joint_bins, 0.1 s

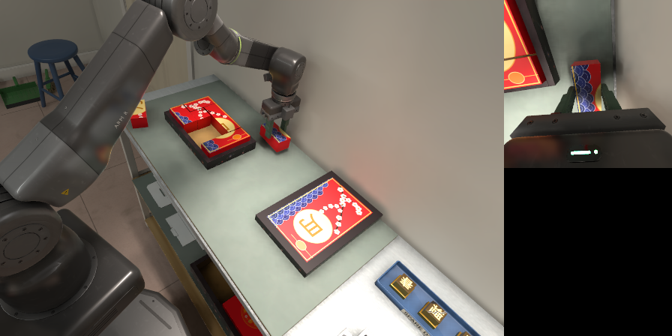R joints 3 65 50 0 65 -71, 731 -101 65, 0 0 -100, 93 -38 0, 48. Torso joints 479. Camera 54 -410 668, 60 33 -73, 57 -82 9

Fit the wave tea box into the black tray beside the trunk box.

126 122 133 128 130 130 104 128
